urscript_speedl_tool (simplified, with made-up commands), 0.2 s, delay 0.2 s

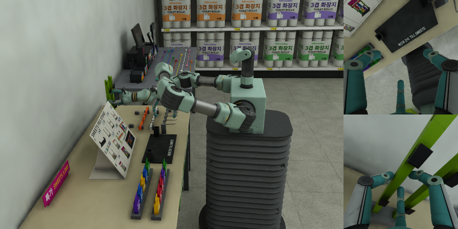R -424 836 1967, -99 10 10, 10 1 99, 39, tips 0 -26 147, 24 14 146, -24 14 146. L -58 783 1635, 0 100 0, 16 0 99, 101, tips 0 63 147, 49 -28 147, -49 -28 147. Base. Camera 1052, -1 44 90, 100 3 0

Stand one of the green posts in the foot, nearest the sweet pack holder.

right: speedl(in_tool([0.000, 0.000, 0.000, 0.00, 0.00, 0.00]), a=5)
right: rq_move(209)
right: set_thumb([0.000, 0.008, 0.000])
right: set_index([-0.011, -0.008, 0.000])
right: set_middle([0.011, -0.006, 0.000])
left: speedl(in_tool([0.000, 0.000, 0.000, 0.00, 0.00, 0.00]), a=5)
left: rq_move(130)
left: set_thumb([0.000, -0.028, 0.000])
left: set_index([-0.033, 0.020, 0.000])
left: set_middle([0.030, 0.018, 0.000])
set_base([0.000, 0.000, 0.00])
